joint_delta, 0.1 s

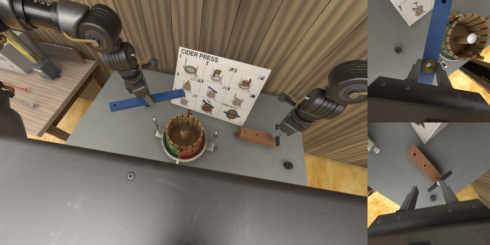R joints 101 50 -124 125 -64 -13 -74, 424 -342 954, 9 -2 -100, 81 -58 8, 55. L joints 104 40 -114 125 -61 -2 -66, 446 214 1011, 6 -17 -98, -86 -51 4, 36. Torso joints 820. Base. Camera 113 10 1496, 45 8 -89, 17 -99 0

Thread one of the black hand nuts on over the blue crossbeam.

R468591495498509479321500 L490460515499519508447490 T501 B500500500
